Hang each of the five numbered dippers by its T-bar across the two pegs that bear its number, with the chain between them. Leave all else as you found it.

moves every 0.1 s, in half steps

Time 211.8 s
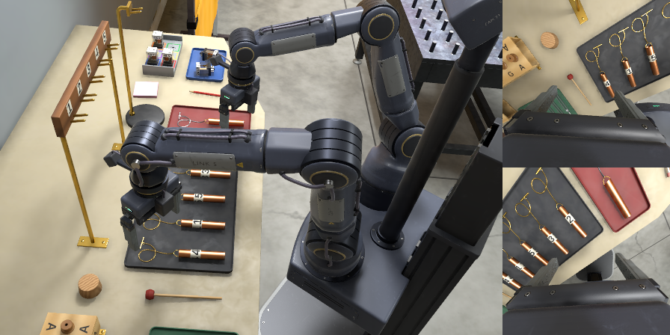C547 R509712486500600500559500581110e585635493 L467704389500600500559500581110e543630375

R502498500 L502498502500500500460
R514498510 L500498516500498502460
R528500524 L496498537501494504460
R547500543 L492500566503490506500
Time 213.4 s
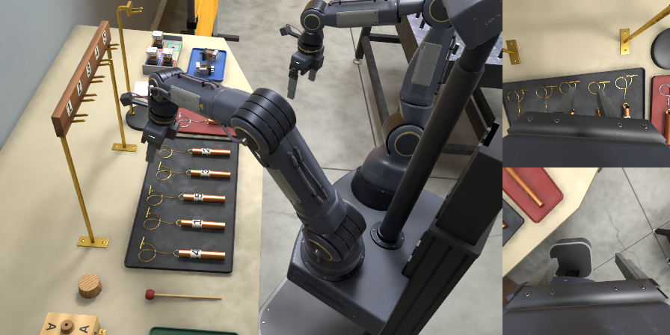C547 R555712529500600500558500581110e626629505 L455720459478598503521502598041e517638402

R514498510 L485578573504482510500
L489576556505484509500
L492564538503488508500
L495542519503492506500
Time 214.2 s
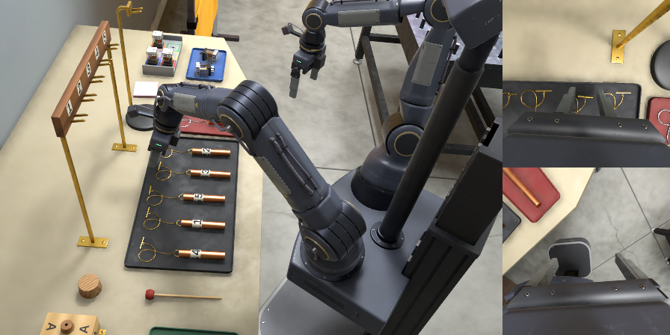C547 R557712530500600500558500581110e627629505 L451739474471596502508500600041e511646417

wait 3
R502498498 L502496498
hold
hold
L502500498
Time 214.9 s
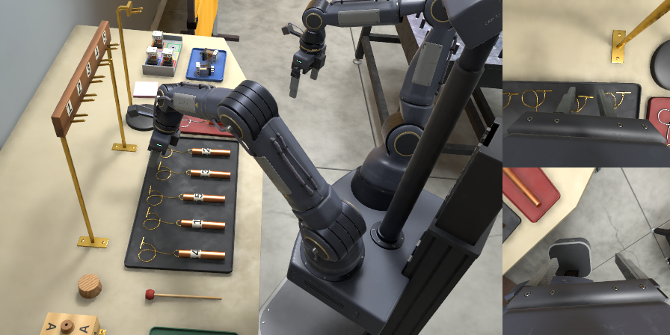C547 R557712530500600500558500581110e627629505 L452739473471596502508500600041e511646417

L502514498
L504528497
L504528497500502500500
L504518499500502498500
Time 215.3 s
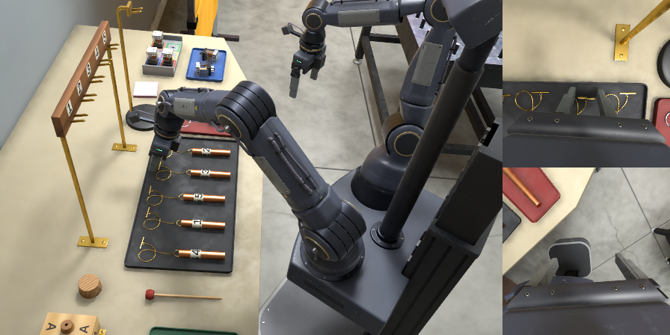C547 R557712530500600500558500581110e627629505 L452744473471596503509500600041e510647418

L510510498498500484500
L516504498497500470500
L514502498498500462500
L510504498498500462500
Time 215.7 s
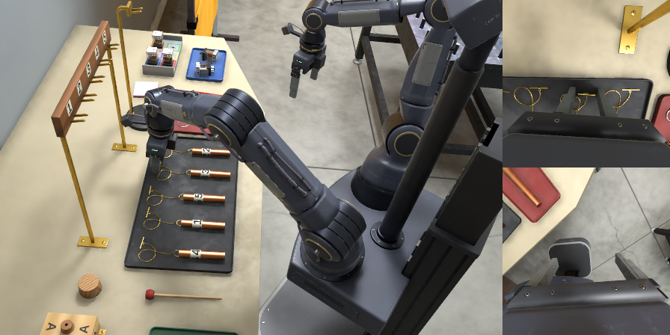C547 R557711530500600500558500581110e627629505 L454745473492600501509500600041e505652418

L506502499498500476500
L504500497498500490500
hold
L500498500500500500494
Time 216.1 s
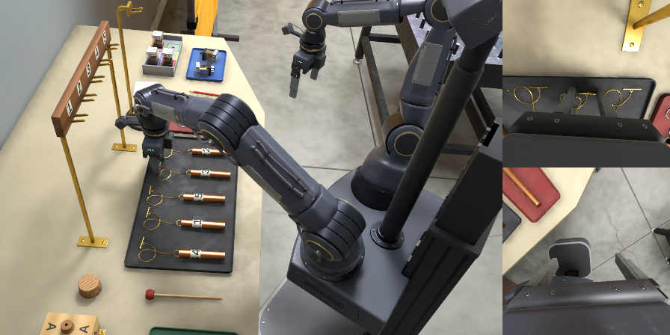C547 R557711530500600500558500581110e627629505 L455746473500600500509500600041e502655419

L500498500
hold
L502498498500500502494
hold
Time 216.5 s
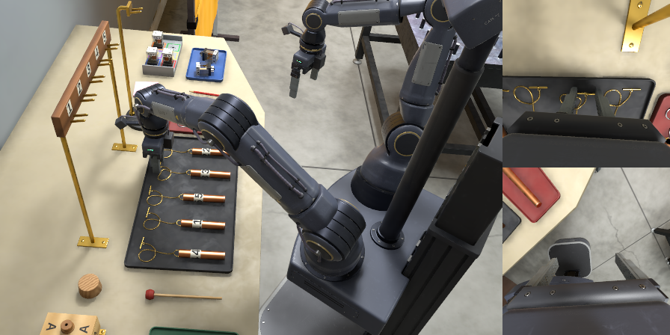C547 R557712530500600500558500581110e627629505 L455746473500600500509500600034e502655419

hold
L502498500500500500494
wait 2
L508476497501500504500
L517448495502500510500
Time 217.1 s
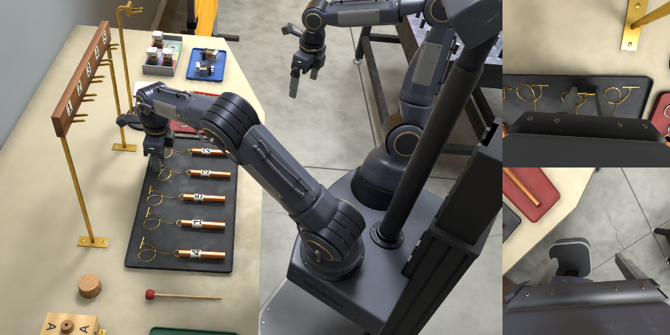C547 R557712530500600500558500581110e627629505 L455742473498600500509500600034e503654418

L536424494501500518500
L547412493502498524500
L555406489502498526500e571436452
L559402487502500528500
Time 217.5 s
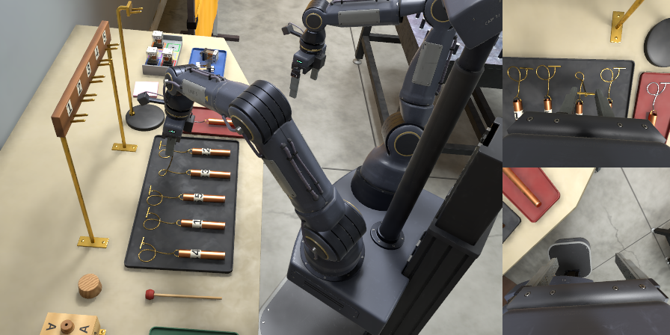C547 R557712530500600500558500581110e627629505 L466724471480598502508500600034e516640410

L559406489502500526500
L557408489502498526500
L557404489500498526500
L557404489500498526500
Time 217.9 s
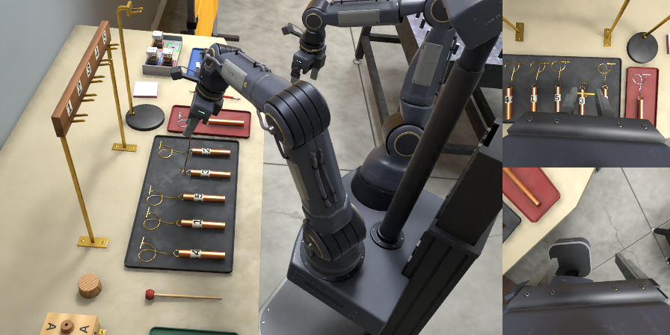C547 R557712530500600500558500581110e627629505 L478703469461592503508500600034e531631399

L555404489502500526500
L553402490502500528500
L545402491500498526500
L541398494500498528500
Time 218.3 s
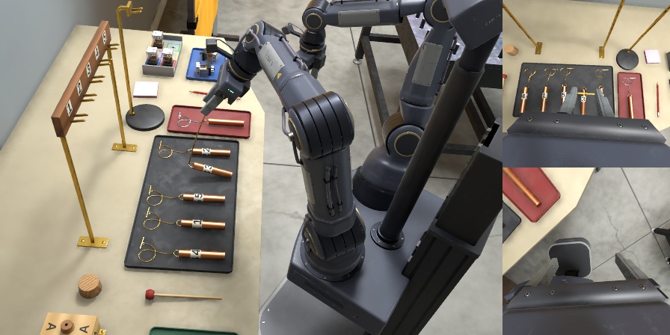C547 R557712530500600500558500581110e627629505 L488683467443582504507500600034e540629390

L536404494502498528500
L529412493502500528500
L515424496500500526500
L506430497500498526500
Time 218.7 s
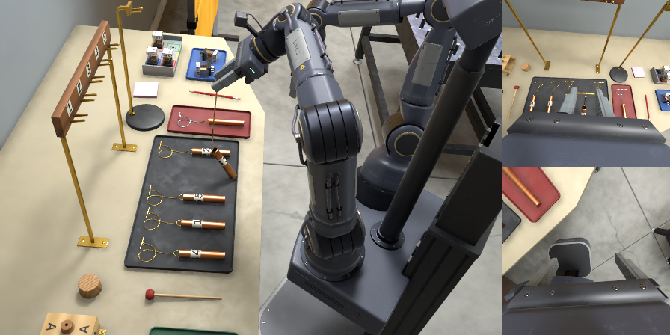C547 R557712530500600500558500581110e627629505 L493665466428569505507500600034e543628386

L497440496501498522500
L493446493502500516500
L480454489502500512500
L465464485500498512500
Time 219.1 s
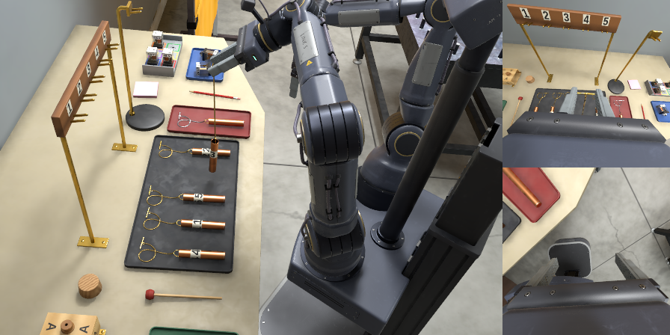C547 R557711530500600500558500581110e627629505 L490654465420560505506500600034e544628385

L443474483500498512500
L426484479500500512500
L411492475502500512500
L407496472502500512500
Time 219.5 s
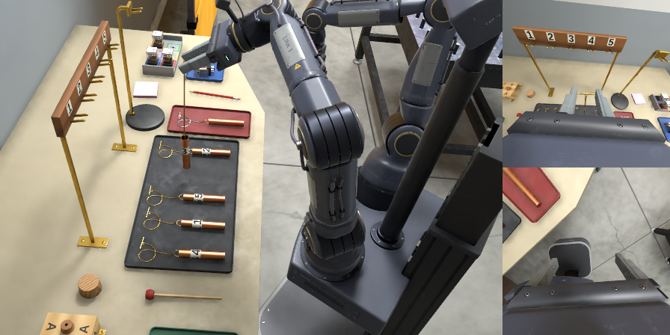C547 R557712530500600500558500581110e627629505 L475651461416554504505500600034e543629383

L414496471502500512500
L422496468500500512500
L436498467500500512500
L451498471502500512500
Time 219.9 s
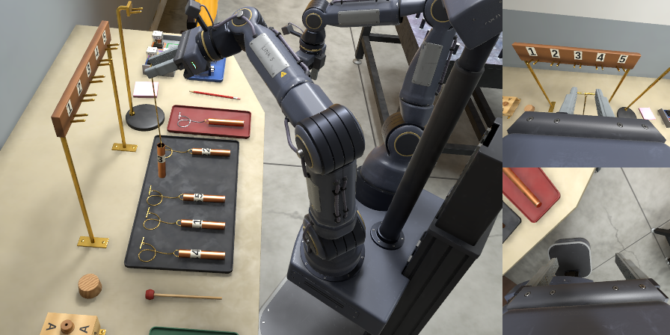C547 R557712530500600500558500581110e627629505 L457651454411546504505501600034e543629382

L458498474502498514500
L460498478500498512500
L459498482500500512500
L453498485500500512500
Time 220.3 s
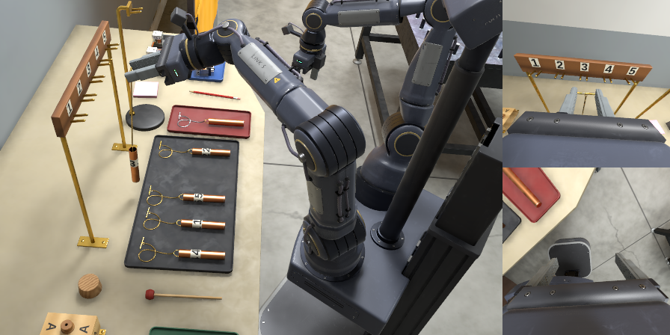C547 R557711530500600500558500581110e627629505 L447651450408538504504500600034e543629381

L453498487
L458498490
L477498494
L493498497
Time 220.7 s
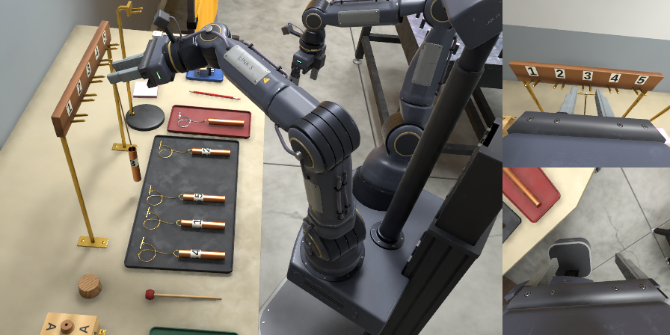C547 R557712530500600500558500581110e627629505 L440651448407536503504501600034e541629383

hold
hold
L502498500
hold
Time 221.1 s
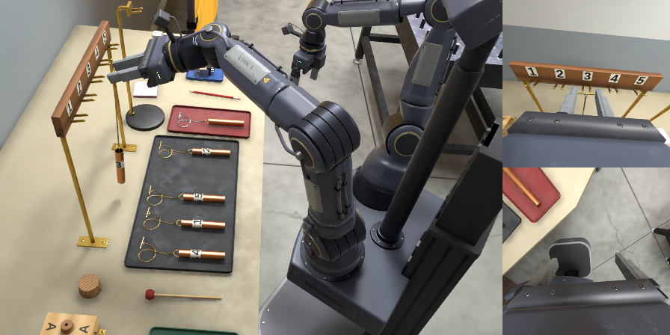C547 R557711530500600500558500581110e627629505 L440651449407536503504501600034e541629383

hold
hold
L482502499
L464506500
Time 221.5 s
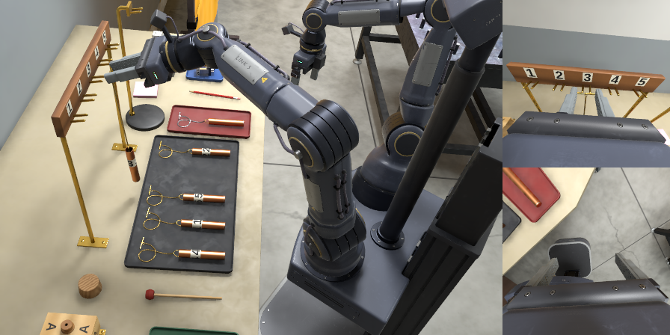C547 R557711530500600500558500581110e627629505 L438651449407536503504501600034e540629384

L458508501500502502500
L466506501
L480508499
L490510500
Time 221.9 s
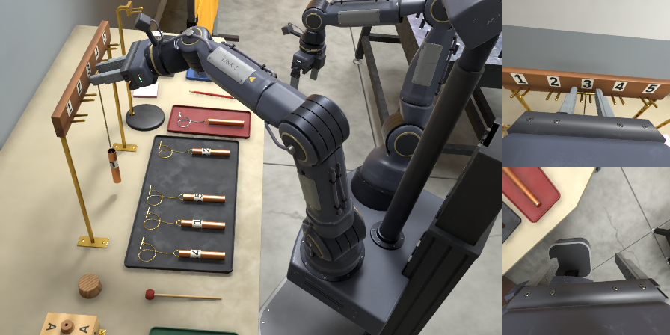C547 R557712530500600500558500581110e627629505 L430654449407536504505500600034e537630388

L498506498
hold
hold
hold
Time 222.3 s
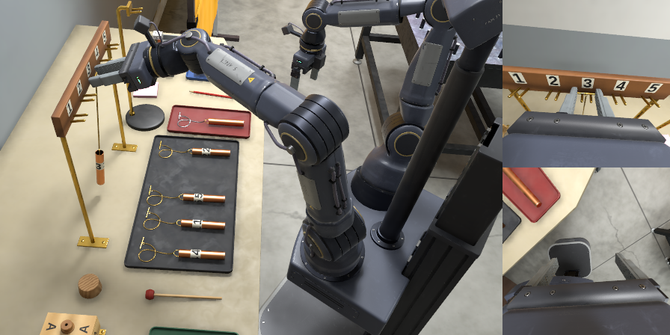C547 R557711530500600500558500581110e627629505 L430654449407536504505501600034e537630388

hold
hold
L502498500502500500510
L502498500502500500507
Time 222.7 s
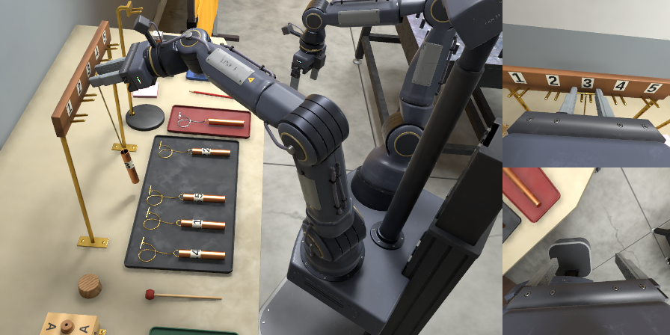C547 R557711530500600500558500581110e627629505 L430654449407536504505500600034e537630388

L502498498500500500500
hold
hold
L502498500
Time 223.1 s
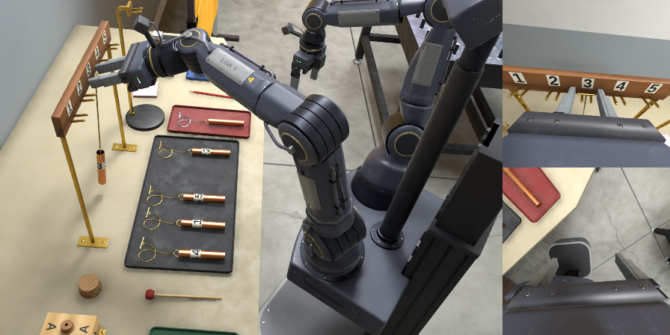C547 R557712530500600500558500581110e627629505 L430654449407536504505500600041e537630388

hold
hold
hold
L522502501499500494500
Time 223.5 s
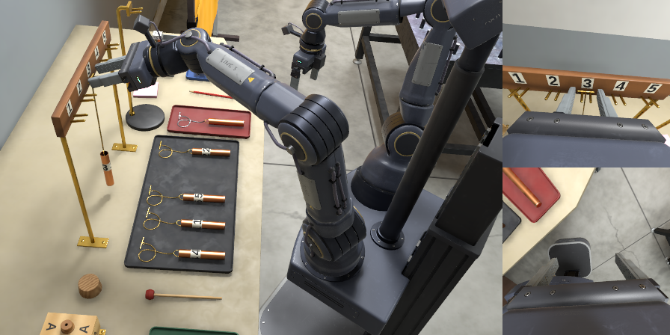C547 R557712530500600500558500581110e627629505 L430654449407536504505500600041e537630388

L546510507500500490500
L565528524500498484500
L569552542499498480500
L557568556499500478500
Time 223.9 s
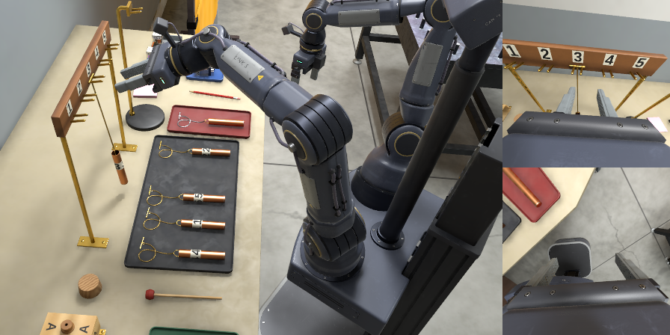C547 R557712530500600500558500581110e627629505 L443662456412547504504500600041e538629388

L542576560498498476500
L530584564500498476500
L522584563501500478500
L517586560501500478500
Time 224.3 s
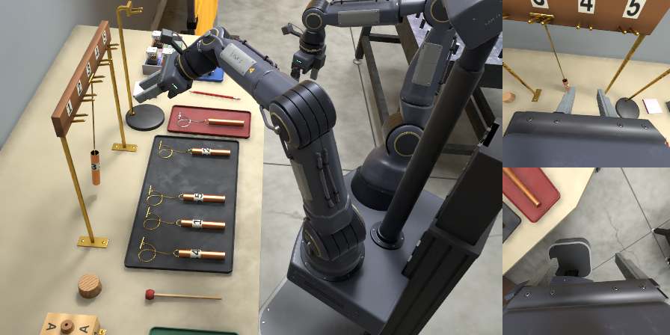C547 R557712530500600500558500581110e627629505 L449678468420560503503500600041e533630398

L514588561500500476500
L509590557500498476500
L507590556499500478500
L504594552499500478500
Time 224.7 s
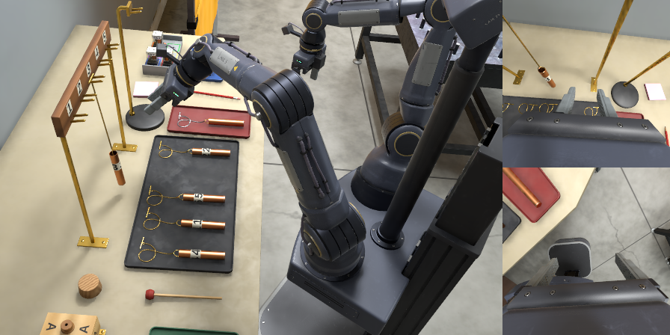C547 R557712530500600500558500581110e627629505 L451700482433574502503500600041e526635412

L501594548501500478500
L499596543501500478500
L500598540501500478500
L499600533501500478500
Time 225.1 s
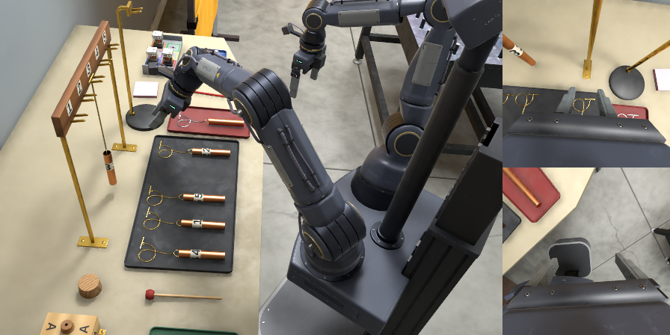C547 R557712530500600500558500581110e627629505 L450721491447585501502500600041e518643424

L498598525501500478500
L496580513499500482500e459546525
L499558506500500488500e468534515
L500528502
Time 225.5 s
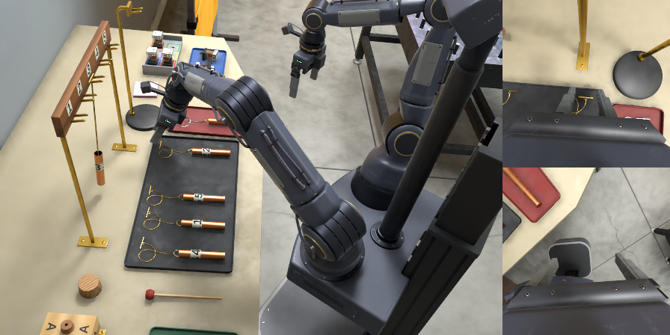C547 R557711530500600500558500581110e627629505 L450736494457590500501501600041e510653430

L502508500
hold
hold
hold
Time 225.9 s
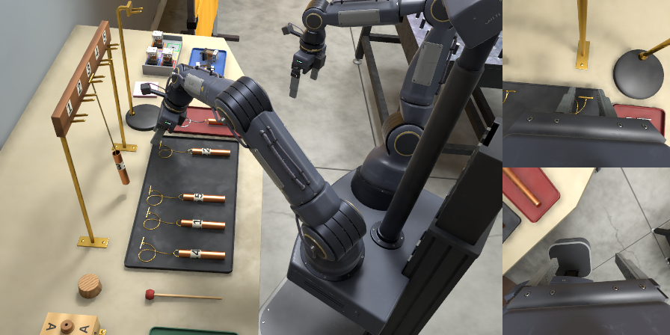C547 R557712530500600500558500581110e627629505 L450738494457590501502500600041e509653431

hold
L504518499
L506538499500498500500
L506536499
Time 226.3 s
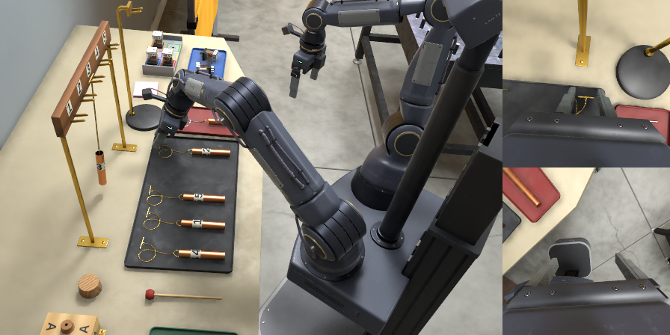C547 R557712530500600500558500581110e627629505 L450743494457590500501500600041e509654432

L504520499500500498500
L510510498500500484500
L514504498501500467500
L510500498502500461500
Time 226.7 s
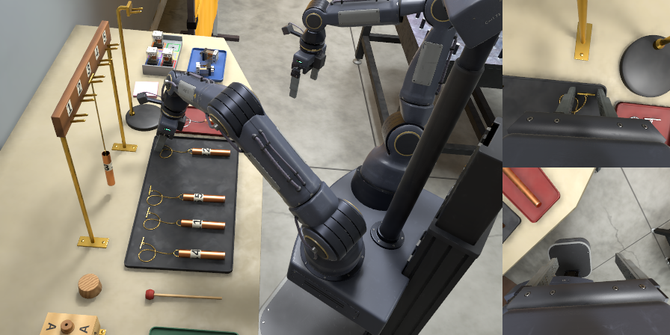C547 R557712530500600500558500581110e627629505 L452745494471596500501500600041e505658431

L504502497500500462500
L502502500500500460500
L502502500500500462500
L502502498500500476500
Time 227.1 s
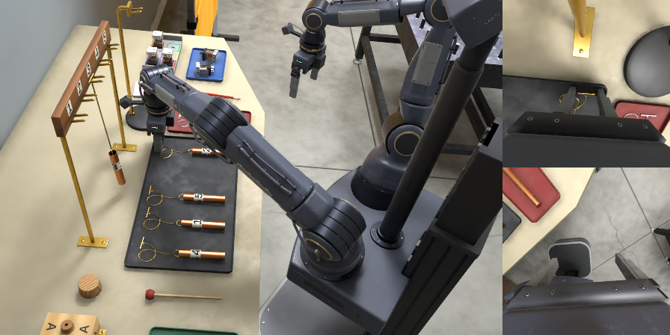C547 R557712530500600500558500581110e627629505 L452745494497600500501500600041e498668432

hold
L502498500
L500498500500500500494
hold
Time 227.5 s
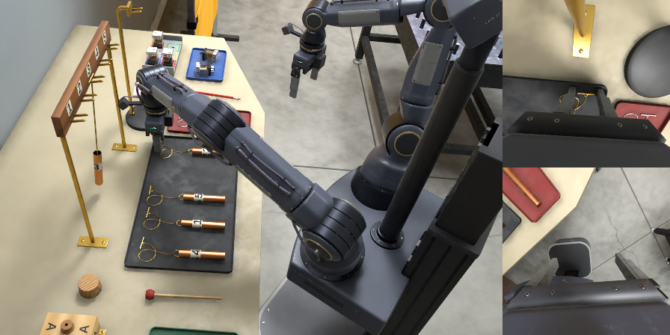C547 R557712530500600500558500581110e627629505 L452746495500600500501500600041e497670432

L502498498
hold
L502498498500500502494
hold
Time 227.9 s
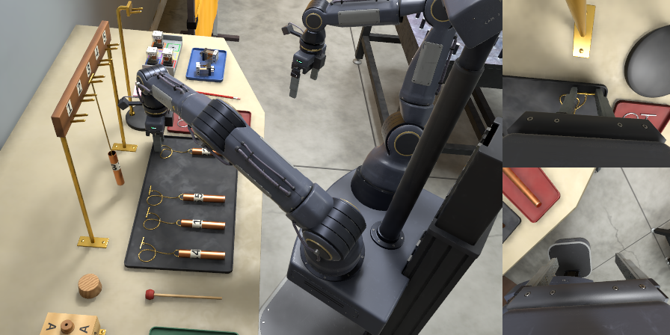C547 R557712530500600500558500581110e627629505 L452746494500600500501500600034e497669432

hold
hold
L500498500500500500504
hold
